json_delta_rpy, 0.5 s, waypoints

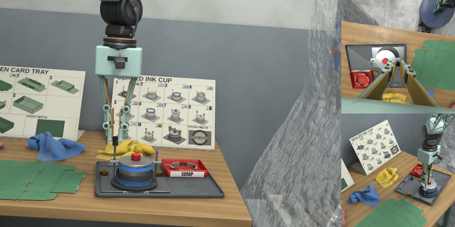R 641 -474 161, 0 0 -100, 1 100 0, 15. Camera -554 -596 451, 98 -2 -18, -1 -100 7

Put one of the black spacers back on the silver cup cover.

{"arm": {"position": {"x": 0.1, "y": -0.2, "z": -13.6}, "rotation": {"roll": -0.1, "pitch": -0.2, "yaw": 0.0}, "grip": 0.05}}
